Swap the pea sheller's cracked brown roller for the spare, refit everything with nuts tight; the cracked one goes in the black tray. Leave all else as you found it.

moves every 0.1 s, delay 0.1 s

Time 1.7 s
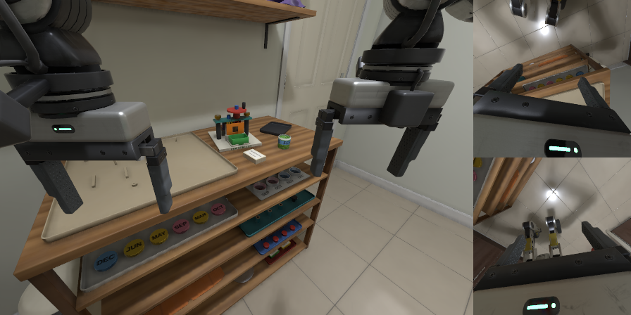C529 R544537303500600500600500499110e603495263 L461542291500600500400500501110e393500270 E500529

hold
R500498500 L500498500
R500494500e500494500 L500494500e500494500
R500487500e500486500 L500487500e500487500
R500481500e500481500 L500482500e500481500
R500477500e499479500 L500477500e500479500
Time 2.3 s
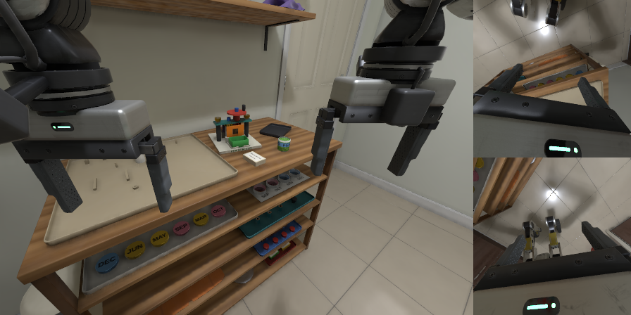C529 R546539301500600500600500499110e604497262 L462543289500600500400500501110e394503268 E500529

R500474500e499478500 L500474500e501478500
R500477500e499479500 L500476500e500478500
R500480500e500480500 L500480500e500479500
R500481500e500480500 L500481500e500480500
R500480500e500480500 L500480500e500480500
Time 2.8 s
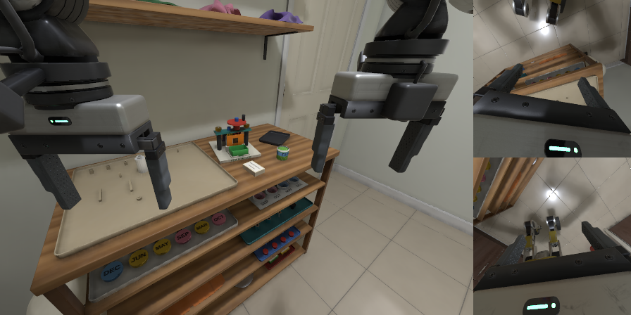C529 R545535308500600500600500500110e604495268 L462540294500600500400500500110e394500272 E500529

R500481500e500480500 L500480500e500480500
R500481500e500480500 L500481500e500480500
R500481500e500480500 L500481500e500480500
R500479500e500480500 L500479500e500480500
R500480500e500480500 L500480500e500480500
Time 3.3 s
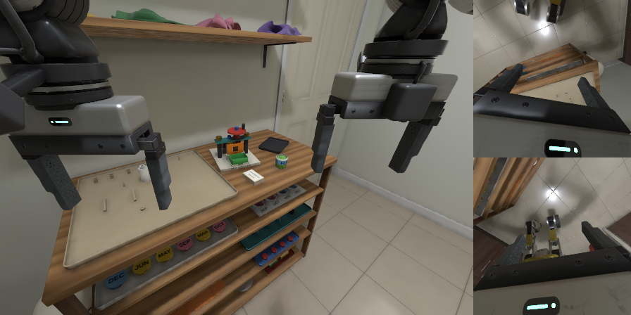C529 R546536307500600500600500500110e604496268 L462541294500600500400500500110e395501272 E500529

R500480500e500480500 L500480500e500480500
R500481500e500480500 L500481500e500480500
R500481500e501481500 L500481500e500481500
R500485500e501482500 L500485500e499482500
R500490500e501486501 L500490500e499486501
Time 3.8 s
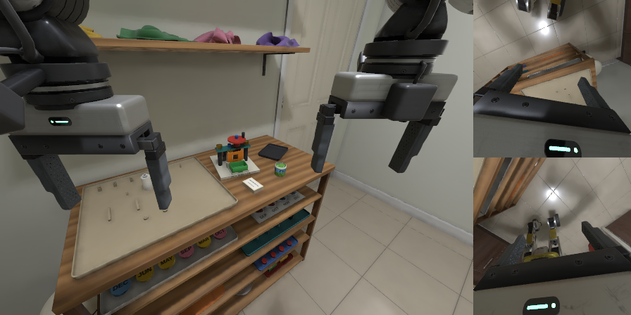C529 R545539306500600500600500500110e604498267 L462543292500600500400500500110e394503270 E500529

hold
hold
hold
hold
hold
B500500499
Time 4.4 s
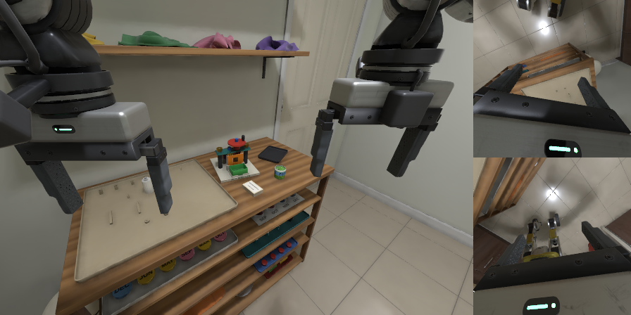C529 R545539307500600500600500500110e604496267 L461543293500600500400500500110e394501272 E500529

B502500495
B505500486
B509500477
B513500467
R501500500 B516499459
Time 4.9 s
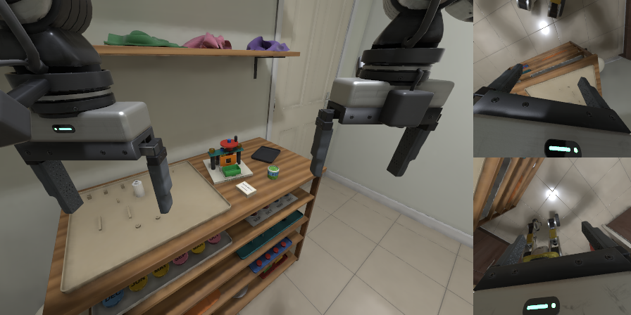C529 R546537308500600500600500499110e604495268 L463542295500600500400500501110e394500272 E500529

B519499451
B522499444
L501500501 B524499437
B526498432
R501500500 B528498427
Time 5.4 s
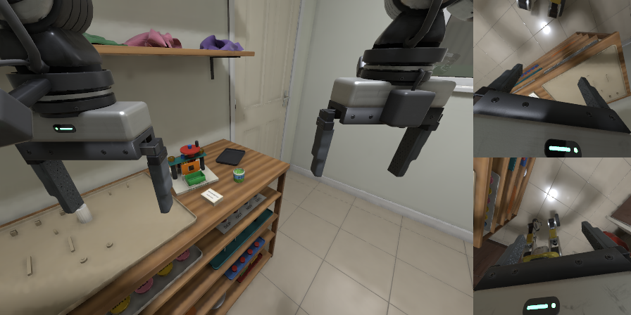C529 R547538308500600500600500498110e605495269 L464542297500600500400500502110e394501272 E500529

B530498424
B530498421
B531498420
B531498420
B531497420
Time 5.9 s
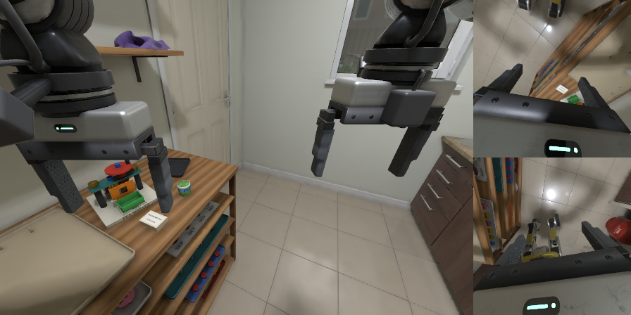C528 R547538309500600500600500497110e604495270 L464543298500600500400500503110e394501273 E500529

B530497422
B529498425
B527499429
B525499434
B523498440
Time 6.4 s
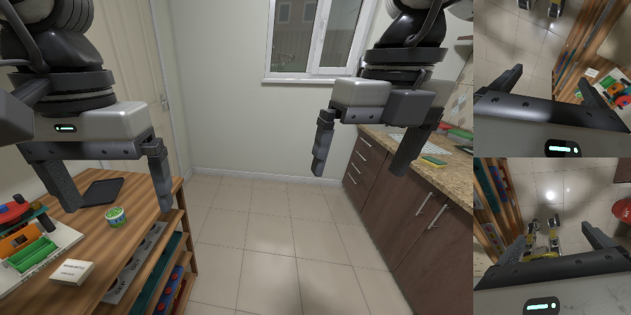C528 R542533308500600500600500499110e601491268 L459538295500600500400500501110e391496274 E500529

B520498447
B517499455
B514500463
B511500471
R499500500 L499500499 B508500480
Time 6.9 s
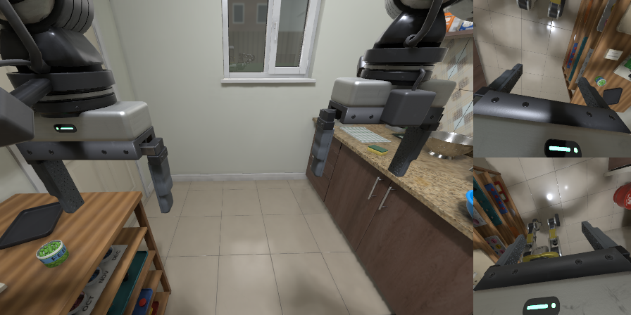C528 R548538308500600500600500499110e606495269 L464543295500600500400500501110e396501272 E500529

B504500490
B503500500
B507500512
B515500524
R499501502 B524501537
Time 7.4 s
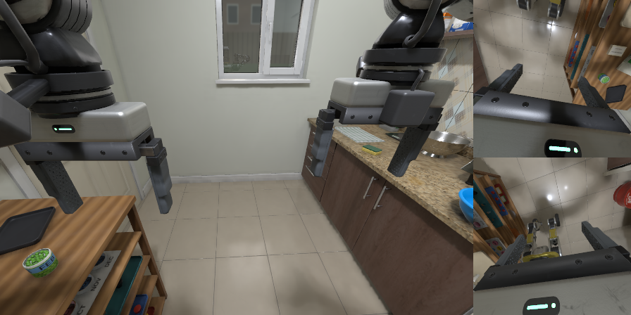C529 R545542308500600500600500501110e605500268 L462547293500600500400500499110e395506272 E500529

L499501502 B532502548
R498500502 B538502557
L499500500 B543502564
B546503570
B549503574
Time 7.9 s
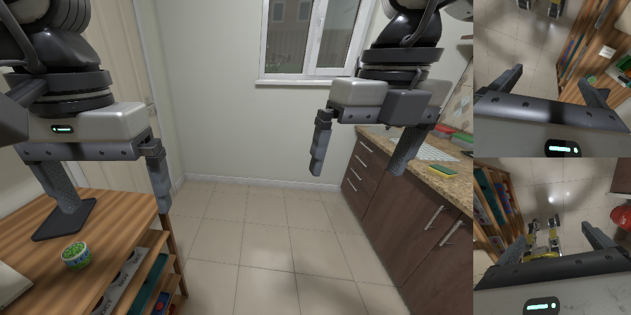C528 R543538311500600500600500503110e605496269 L461543295500600500400500497110e395502272 E500529

B549504576
L499500500 B549504576
B547503572
B544502567
B539502560
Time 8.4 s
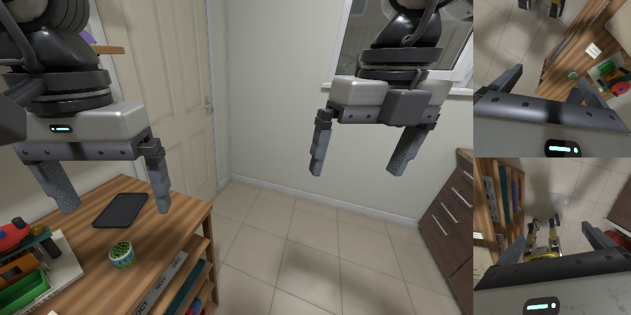C528 R547537312500600500600500504110e609495270 L465542295500600500400500496110e399500271 E500529

B533502551
B526502541
B518501529
L501500500 B510500516
R502500498
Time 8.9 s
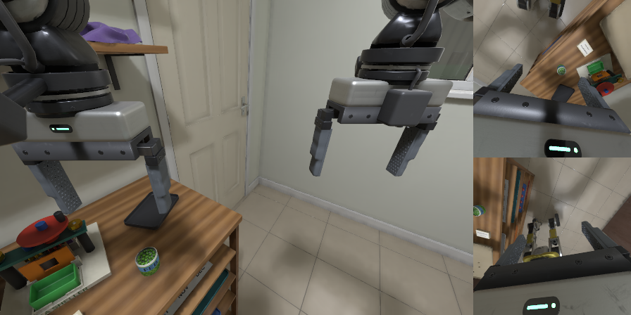C529 R543538308500600500600500500110e603495268 L460542294500600500400500500110e392501272 E500529

hold
hold
L500500500
hold
hold
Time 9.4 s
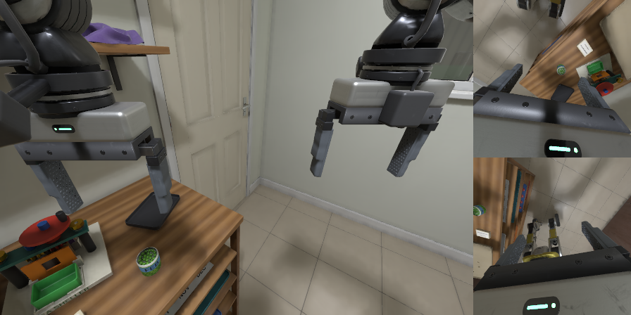C529 R544538308500600500600500499110e603495268 L460542294500600500400500500110e393501273 E500529

hold
E505501
E524504
E555509
E589514
E617518
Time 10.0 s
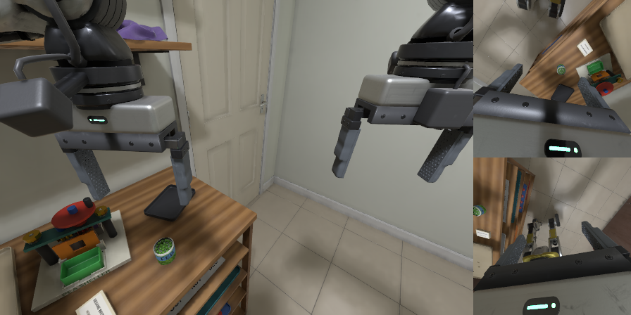C529 R551538303500600500600500491110e606495259 L466542298500600500400500509110e397500282 E505530

E632520
E632521
E617518
E588514
E552508
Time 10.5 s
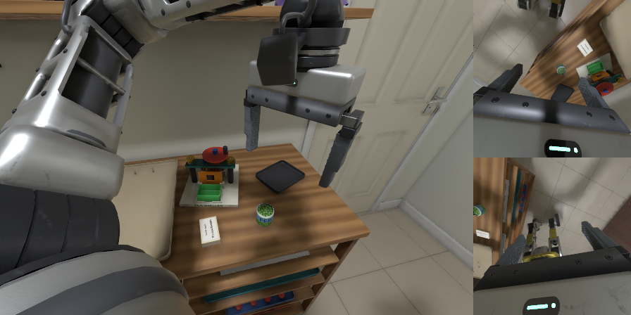C535 R589535256500600500574500433110e606492187 L518540301500600500426500567110e453498331 E546536

hold
hold
hold
hold
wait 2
L498506506500494500500
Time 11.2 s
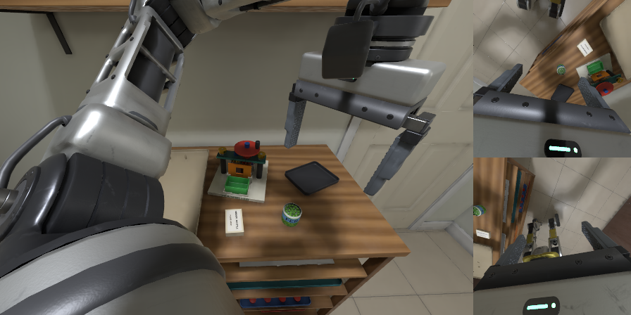C537 R591537240500600500560500420110e595494169 L530541298500600500440500580110e472500339 E553537

L496513514500486500500
L493522527500477500500
L490527537500470500460
L487528544500467500460
L487526547500467500460e468521504
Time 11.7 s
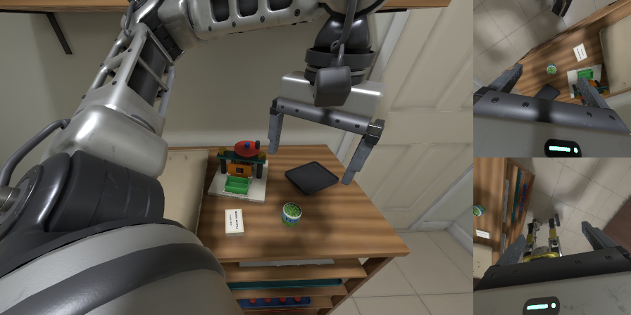C537 R591537240500600500560500420110e595494169 L527550309500600500417500556108e464506342 E553537

L487523549500467500460
L487520550501467500460
L486518551501468500488
L485517551500468500500
L485515552500467500500
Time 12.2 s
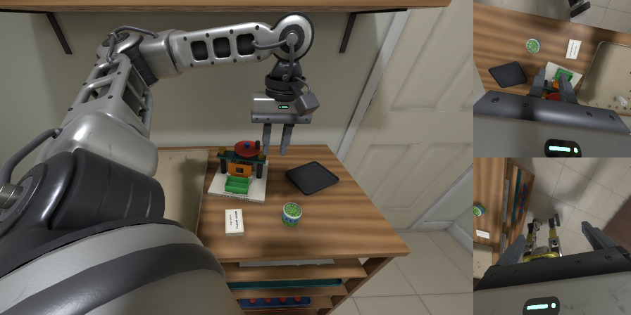C537 R591537239500600500560500420110e595494169 L519562335500600500400500497027e448518343 E553537

L486514552501467500500
L487513552501467501500
L487512552500468501500e499502500
L487511550501468500500
L488510546501469500500
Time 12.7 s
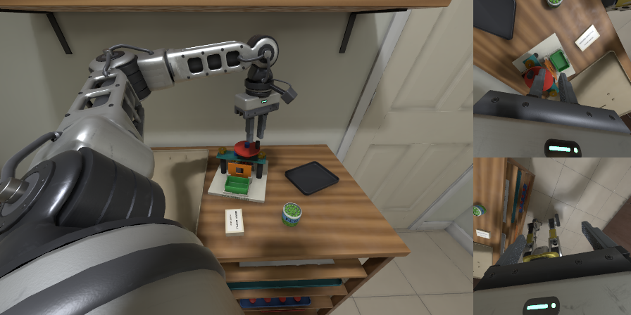C537 R591537240500600500560500420110e595494169 L511570364500600499421499439027e443524343 E553537

L491510535501475500500
L495510524501482500500
L499509512501491499500
L500507503
L500504500
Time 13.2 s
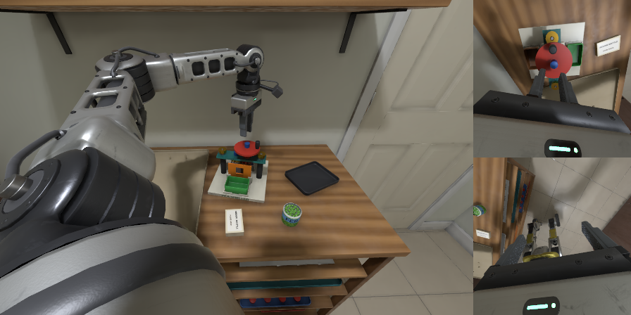C537 R591537239500600500560500420110e595494169 L507576380500600500451499413027e445525343 E553537

L501502500500500500500
L501501500
hold
hold
L503506496
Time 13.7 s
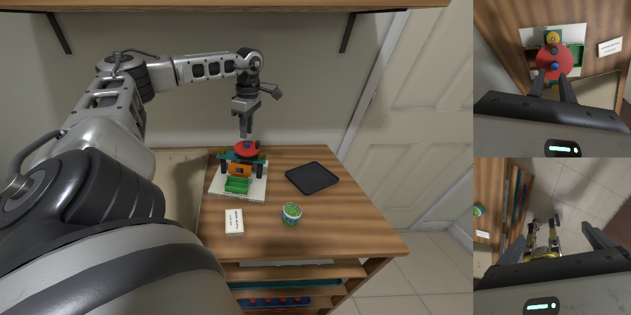C537 R591537239500600500560500420110e595494169 L507577381500600500452500412027e445525343 E553537

L505513493
L504514495
L501511498
L500511500
L500512500
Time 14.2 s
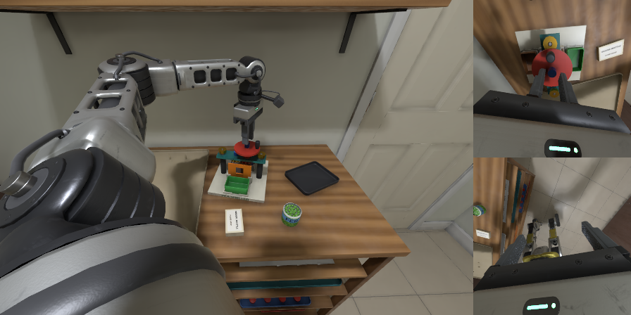C537 R591537240500600500560500420110e595494169 L508583378500600500452500412027e445526344 E553537

L500511500
L500508500
L500504500
L500502500
hold
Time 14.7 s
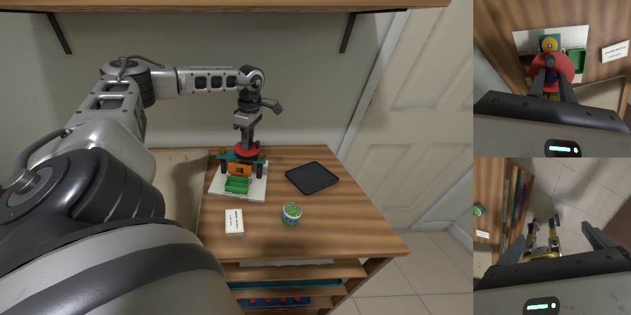C537 R591537239500600500560500420110e595494169 L508587378500600500452500412027e445528344 E553537

hold
L500500500500500500473
hold
hold
hold
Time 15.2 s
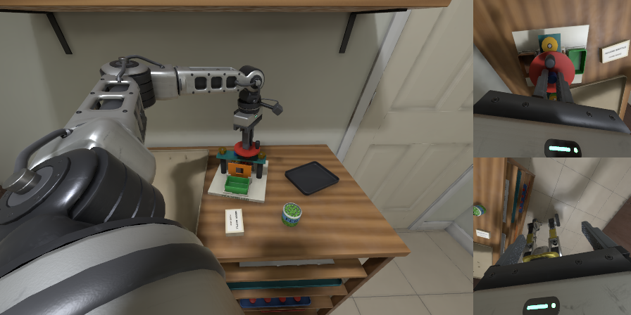C537 R591537239500600500560500420110e595494169 L508588378500600500452500412017e445528344 E553537

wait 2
L500498500
L500495500
L500493500e501496500
L500490500e501495500
L500488500e501495500
L500487500
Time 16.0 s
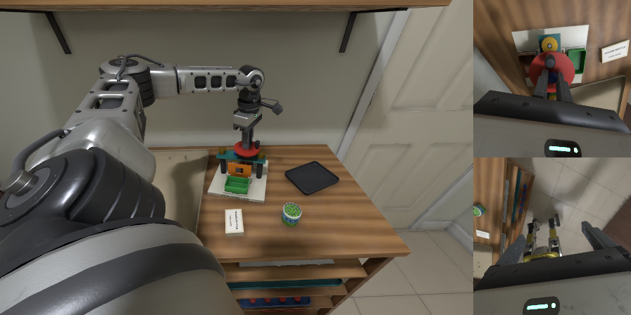C538 R591537239500600500560500420110e595494168 L508587378500600499452499412016e445527343 E553537

hold
L500500501
L500500500
hold
hold
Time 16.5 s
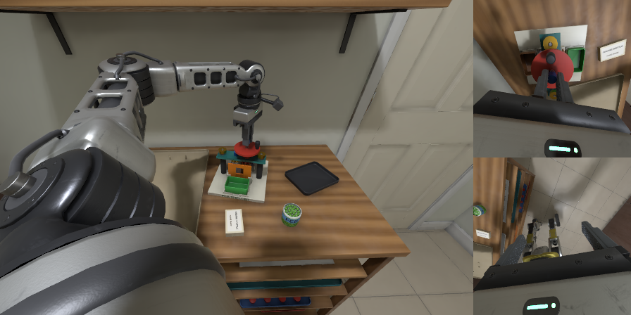C537 R591536240500600500560500420110e595493169 L508583379500600500452500412016e445525344 E553537

hold
L500496500
L498492499
L490490496
L480492491
L468499486
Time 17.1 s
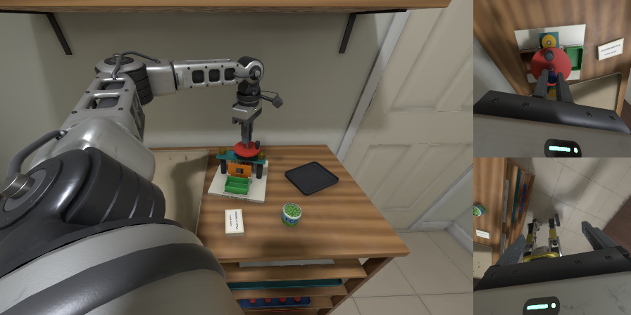C537 R591537239500600500560500420110e595494169 L506582378500600500452500412016e443526343 E553537

L458508482
L455515481
L455519481
L457522481e465529471
L458525482e469529469
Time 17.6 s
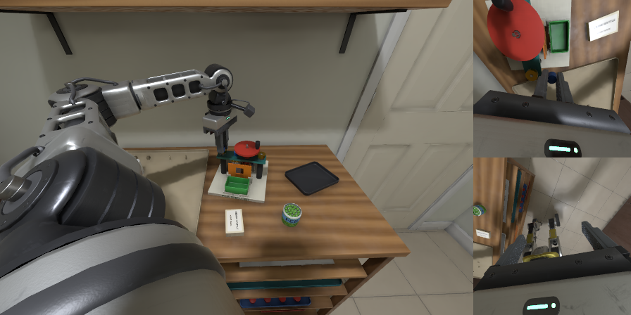C537 R591537240500600500560500420110e595494169 L485586368501600500452500412016e423538332 E553537

L460528483e472525467
L461530483e474520465
L465534484e478516466
L469537486e483511470
L477539490e489508478
